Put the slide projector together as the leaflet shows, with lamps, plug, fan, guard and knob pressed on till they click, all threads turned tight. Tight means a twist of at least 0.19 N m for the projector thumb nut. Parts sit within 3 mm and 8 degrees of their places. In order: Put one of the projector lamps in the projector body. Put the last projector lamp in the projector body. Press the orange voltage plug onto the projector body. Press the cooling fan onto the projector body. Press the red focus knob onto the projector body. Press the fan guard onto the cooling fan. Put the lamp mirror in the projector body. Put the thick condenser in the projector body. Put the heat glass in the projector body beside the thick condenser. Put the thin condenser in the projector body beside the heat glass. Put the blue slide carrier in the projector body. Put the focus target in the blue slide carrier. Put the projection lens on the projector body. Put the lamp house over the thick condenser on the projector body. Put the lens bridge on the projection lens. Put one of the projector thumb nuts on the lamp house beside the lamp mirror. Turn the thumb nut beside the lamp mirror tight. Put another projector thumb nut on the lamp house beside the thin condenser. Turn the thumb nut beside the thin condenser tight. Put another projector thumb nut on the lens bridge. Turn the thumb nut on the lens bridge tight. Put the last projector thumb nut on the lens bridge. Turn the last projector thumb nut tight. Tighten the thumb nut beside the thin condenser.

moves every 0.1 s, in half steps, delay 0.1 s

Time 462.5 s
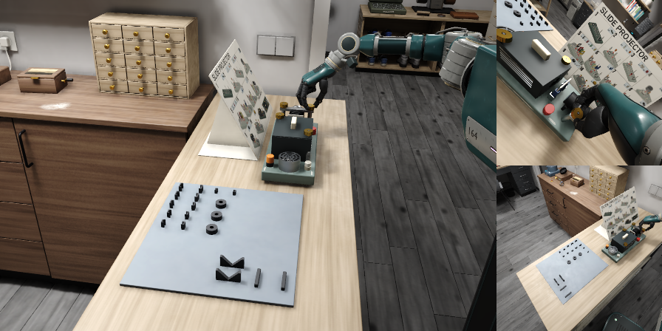C530 R559648606500600499400500502015t509535623i526564625m506566625r490543556l478541551e659591577

hold
R507500498t513523491i496482494m500488495
hold
R505500496t507512496i498490497m500494498
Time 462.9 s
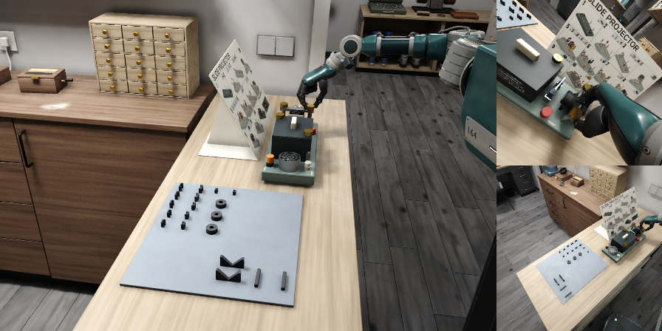C530 R559648607499600499400499508015t511535623i525567626m506564624r490543556l478541551e659590577

R502498494t499500500i499500500m499500500
R499496492t499499500i500501500m500501500
R495496494t500499500i500502500m500501500
R494496495t501498500i500502500m500501500
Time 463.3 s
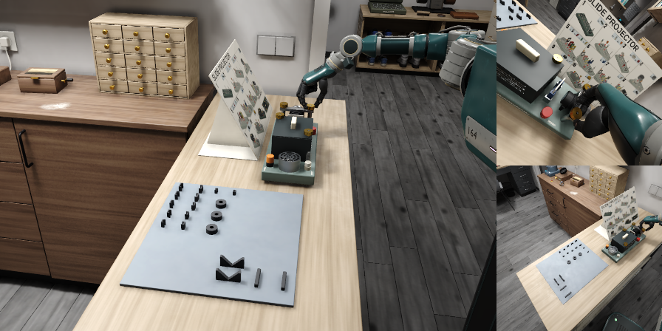C530 R559648607500600500400500509020t509532623i524568626m506566625r490543556l478541551e659590578

Rt502498500i500503500m500502500
Rt504491500i500505500m500507500r500500503l500500502
Rt506490500i499502499m500505500r500499504l500499503
Rt506490500m500502500r500497505l501498506
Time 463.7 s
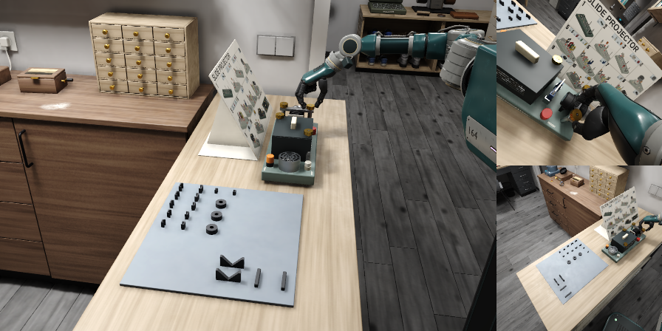C530 R558647606500600500400500509032t513525624i524572626m506572625r490542558l478541553e659590578

Rt503496501r500498506
Rt500500501r500500504l500500503
R498500499r500501503l500500502
Rm500501500r500500502l500500502
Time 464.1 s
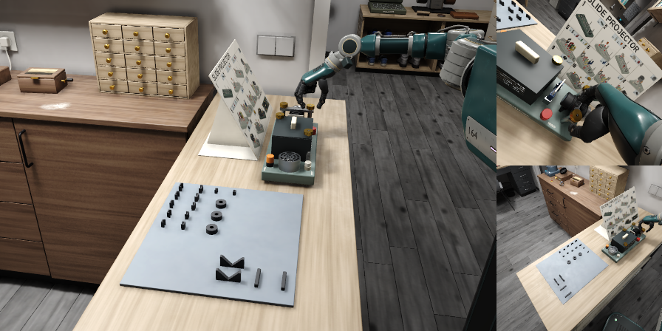C530 R558648606500600500400500509035t515521624i523572625m506571625r490541564l478540557e658590578

Rt500501500l501499502
hold
Rr500500501
R501498498500496500500t500501500i500499501m500499501
R501494498502472501500t500504499i500500501m500499500
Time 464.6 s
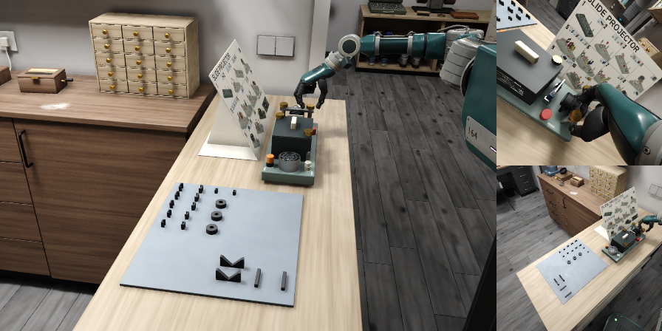C530 R558648607500600499400500509035t515522625i523572625m506572625r490540566l479539559e658590578

R501490498502446501500t501511498i500497500m500496499r500500498l500500498
R501492498503428500500t500501500i500499500m500499500r500499500l500500501
R500496500501420498500t500497501r500500501l500500501
R498498499500416500500l500500501e424506520
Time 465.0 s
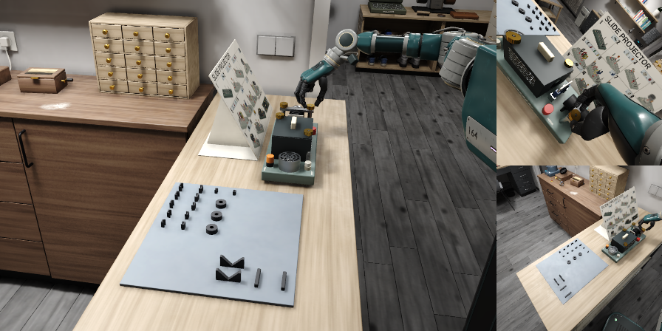C530 R558646607500600500405500468027t515528624i523570625m506569625r490540565l479539559e650592580

R497498498502416501500
R498498499502422501500t500499500
R500498497503430500500
R500498497503444500500
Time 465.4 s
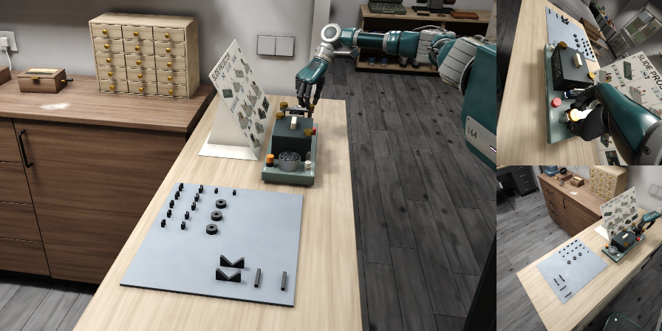C530 R558646607499600499440499420032t515523625i523570626m506570625r490540566l479539560e635590584

R502498497501460498500
R504498498500480500500
R502498497500494500500
hold
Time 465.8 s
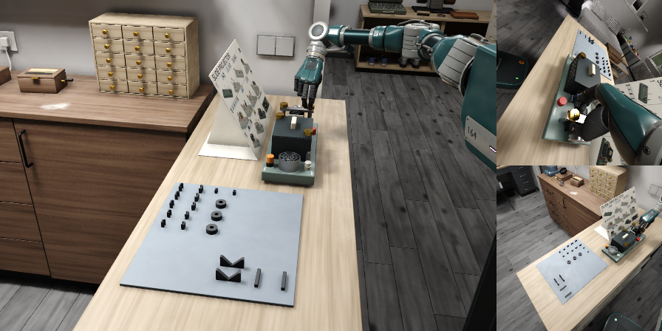C530 R558646607499600499461499408032t515523625i523570626m506570625r490540566l479539560e629588584

hold
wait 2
R504500495
hold
hold
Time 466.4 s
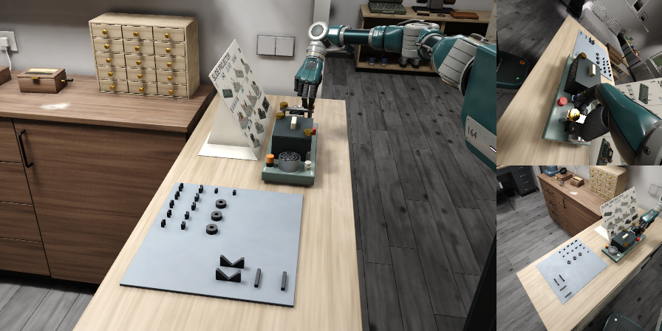C530 R558646607499600500461499408032t515523625i523570626m506570625r490540566l479539560e629588584

hold
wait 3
R505498496
R508498496t500504500i500496500m500497500
Rt500506500i500494500m500495500
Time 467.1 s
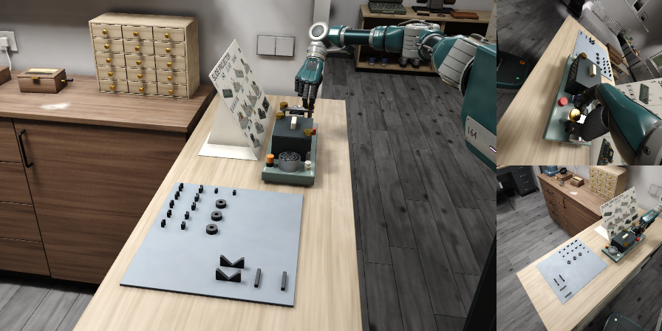C530 R559646607500600500461500408031t515524625i523570626m506570625r490540566l479539560e630588584

Ri500494500m500495500
Rt500505500i500494500m500495500
Rt500505500i500494500m500500499
Ri500499500
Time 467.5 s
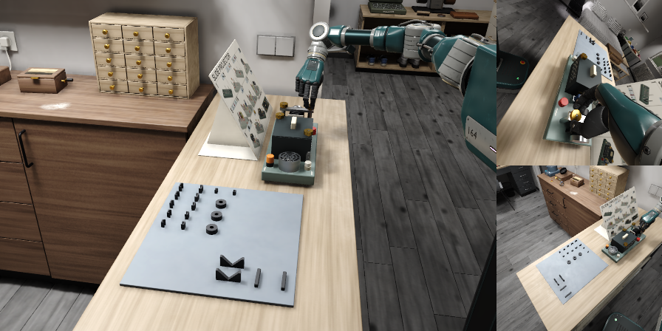C530 R559646607500600500461499408020t515530625i524563626m506566626r490540566l479539560e630588584

Rt500506498i500496498m500496498r500500499
Rt501515495i499491497m500490497r500500497l500501498
Rt502520493i498487496m500487496l501500497
Rt502519493r500500497
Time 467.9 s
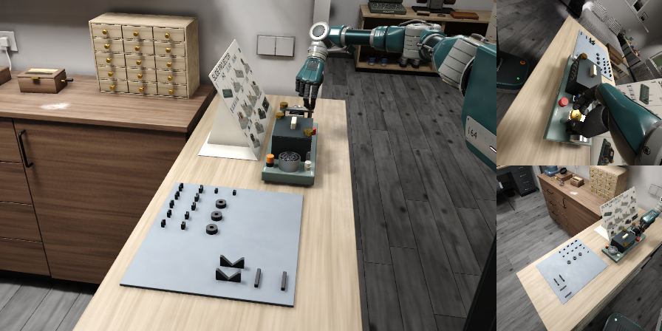C530 R559646607499600500461499408015t515533624i524561625m506564625r490540564l479539558e630588584

Rt502516494i498491497m500490497r500500497l501501497
Rt501511496i499495498m500492497r500500497l500500498
Rt501512496r500500497l500500498
Rt501513495i499494498m499491497r500500497l500500498
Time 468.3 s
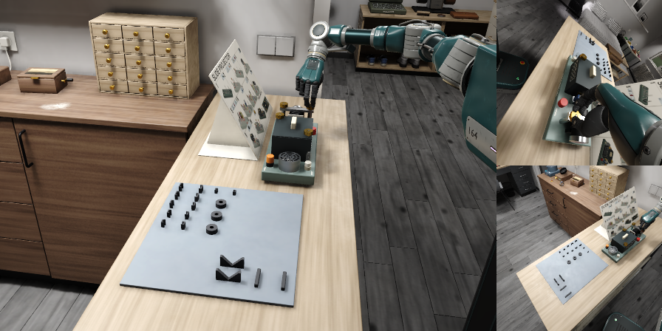C530 R559646606499600499461499408009t516537623i524558624m506563625r490540560l479539555e630588584

R498508499t501514494m499491496
R495514496t502516494i498493497m499490496r499501498
R495518496t502517493i498493497l500501499
R496524499501502498500
R497524500501514498500t502519492i498492497m500489495r500501499l500501499
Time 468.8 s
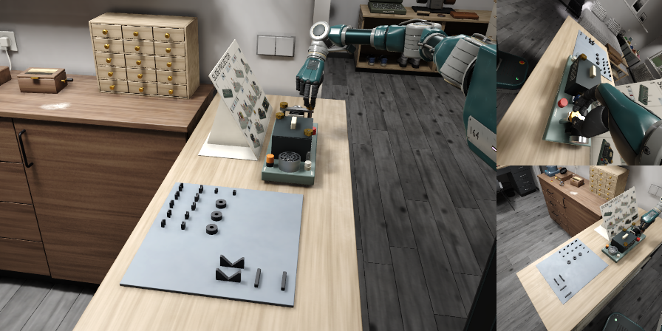C530 R559646606499600500461499408009t515536623i523558624m506562625r490541558l478540553e629587584

R497524500498528499500t503520492i498491497r500501499l500501499
R497524500498544499500t503521491m500488495e541520496
R496524502498554499500t504523491i498491497r500501499e556528490
R496524502500560500500e557522491
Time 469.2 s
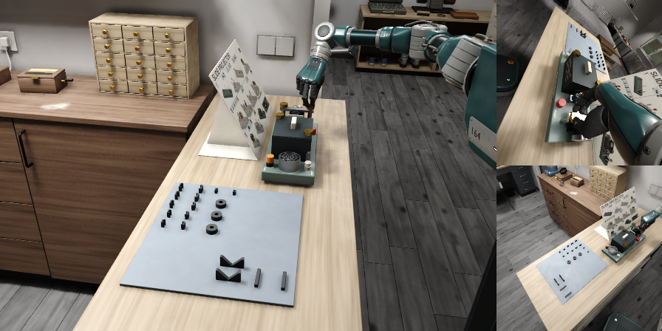C530 R559646606500600500440499420008t511536622i523556624m506563624r490542557l478542552e637591583

R495524504500562500500t507520492i498494497m499489496r500501499l500500499e560516488
R495524504498564499500
R495524506498566499500t509522492i498494498m499488496
R496524505498568499500
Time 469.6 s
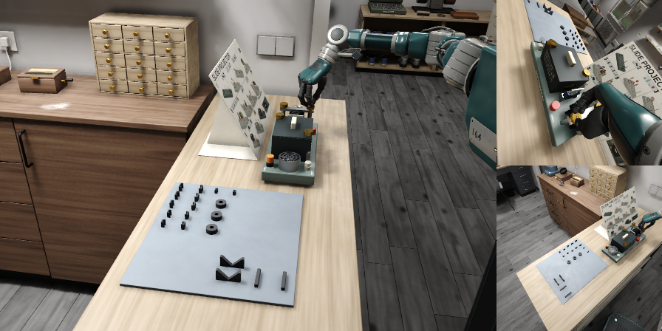C530 R558646605499600499412499453007t507536622i523555623m507562623r490543557l478542551e649592581

R498524506498568499500
R500524507498564499500e540486488
R500522507498558499500e530486490
R501522508500538500500t514516495i500500499m498492498e516490495
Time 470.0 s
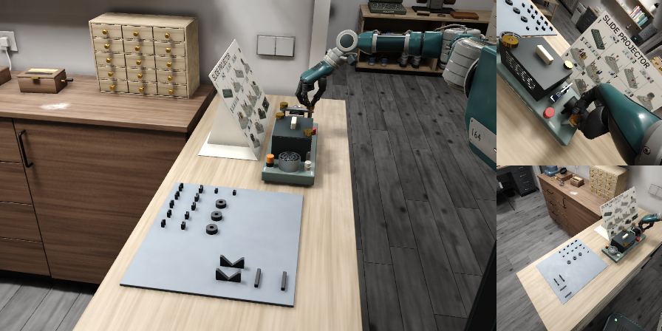C530 R557646605499600500400499497005t501536621i522551623m507561623r490543556l478542551e656589578

Rt515510498i500503500m499495499r500500501l501500501
Rt515504501i501507502m499498501r500499502l501499502
Rt515500502i501508503m499500502r500499503l501499503
R503520510t513500502l500500501
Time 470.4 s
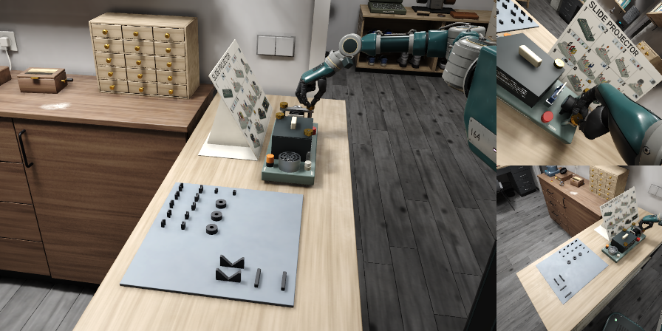C530 R557646605498600501400498507005t501537621i523551622m507562622r490542558l478541553e658588578

R503510510t512497503i501510503m499502502r500500502l500500502
R503502510t511491503i501515503m500506502r500500503
R501502508t510486504i501518503m500508502r500498506l501497504
Rt507485503i501513501l501498504
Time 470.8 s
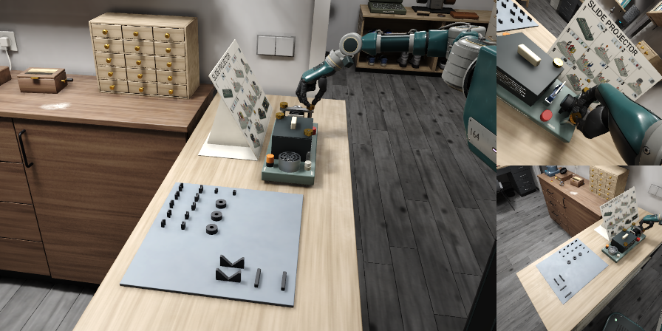C530 R557646607499600500400499508016t511535622i524565625m506567625r490541562l478540555e658588578

Rt505483502i500507500
Rt506482503i499502500r500500502l500500502
Rt504487501
Rt500499500l500500501
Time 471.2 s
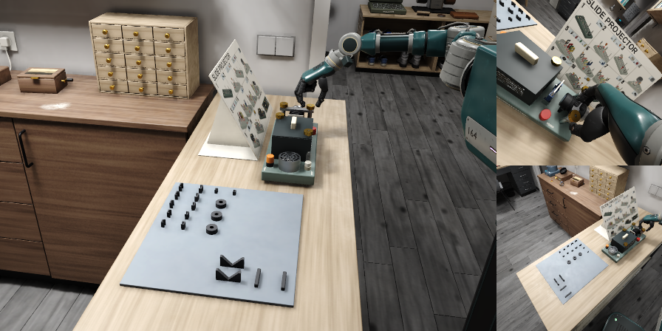C530 R558646606499600500400499509039t517517625i524571625m506571626r490540566l479539559e659588578

R500498497t498504500
Rt498506500
R498498496
R497498498
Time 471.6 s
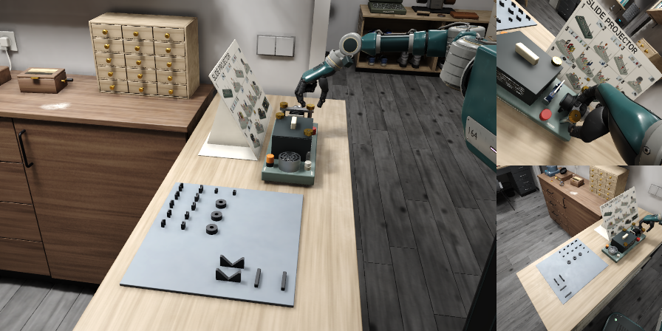C530 R558646606499600500400499509035t515521625i523571625m506571626r490540566l479539559e659588578

hold
hold
hold
R499480494
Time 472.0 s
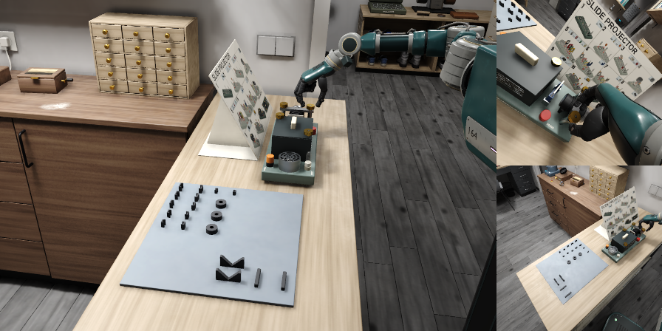C530 R558646606499600500400499509034t515522625i523571625m506571626r490540566l479539559e658587578

R496460492500498500500
R486444482500492500500
R472440468500484500500
R452454451500474500500
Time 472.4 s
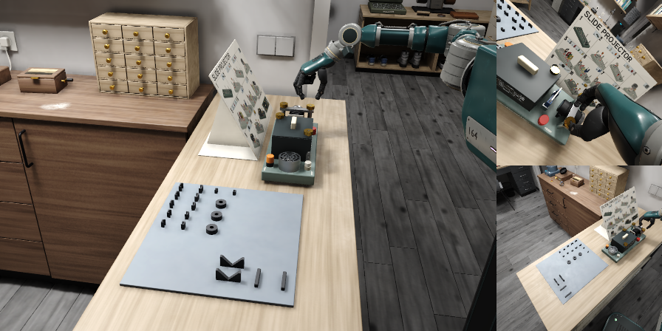C530 R555635603499600500400499503034t515522625i523571625m506571626r490540566l479539559e657586579

R437474437501468498500
R431486429501466498500
R432492431500466500500
R439498435500468500500
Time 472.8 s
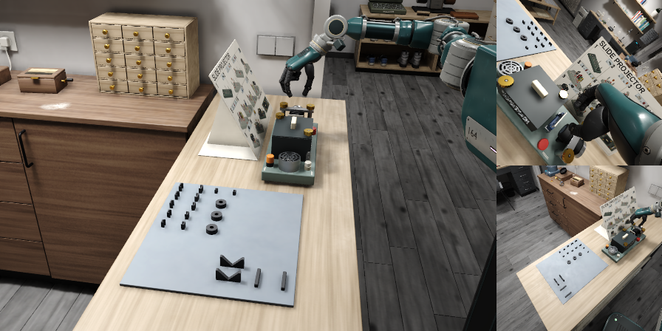C530 R539632588500600500403500475034t515522625i523571625m506571626r490540566l479539559e644584583

R447506444500472500500
R465520460500480500500
R480530477499488502500e476506502
R494528488
